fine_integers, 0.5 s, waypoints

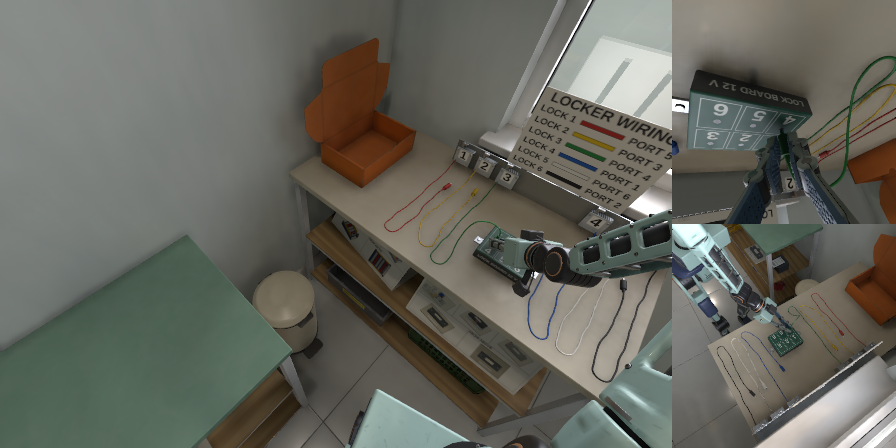R 618 13 848, 63 28 -72, -41 91 0, 13. Base. Camera -13 171 1540, 55 29 -78, 47 -88 0
61838,1284,84845,-4950,23365,2037,1256,0,0,0

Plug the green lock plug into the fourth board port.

61548,1246,83100,-4936,23373,1989,0,-9,-8,0
